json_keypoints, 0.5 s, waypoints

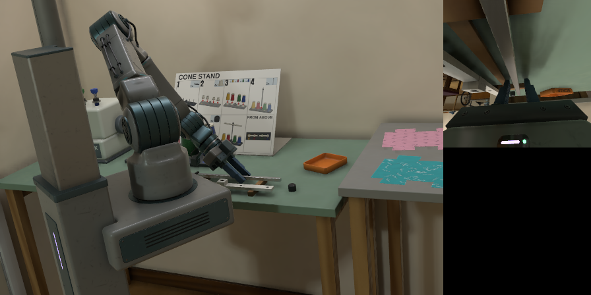R 387 150 21, 35 -61 -71, 87 50 0, 30. Base. Camera -426 -1098 595, 49 82 -30, 83 -55 -13
{"arm": {"points": [344.6, 222.7, 106.3, 365.2, 137.1, 21.0, 408.4, 162.0, 21.0]}, "base": [0.0, 0.0, 0.000]}

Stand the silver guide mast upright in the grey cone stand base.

{"arm": {"points": [344.3, 223.3, 121.1, 377.8, 145.5, 35.5, 395.1, 155.4, 35.6]}}
